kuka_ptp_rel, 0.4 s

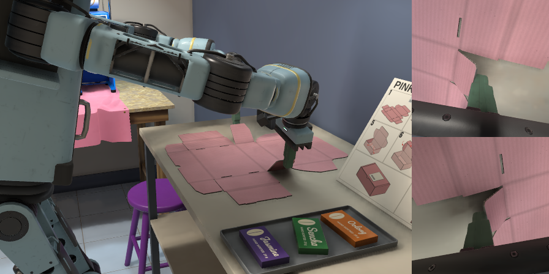R joints 84 22 -86 56 87 -71 33, 590 -155 47, 2 20 -98, 1 98 20, 0. L joints 84 24 -85 53 88 -72 27, 594 197 47, 0 -20 -98, 0 98 -20, 0. Torso joints 498. Base. Camera 33 -1086 494, 31 89 -33, 94 -34 -1

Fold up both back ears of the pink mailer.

R: PTP_REL {A1 -0.47, A2 -1.17, A3 3.21, A4 1.12, A5 2.43, A6 1.13, A7 0.58}
L: PTP_REL {A1 0.48, A2 -0.56, A3 1.05, A4 1.99, A5 4.56, A6 1.92, A7 0.57}
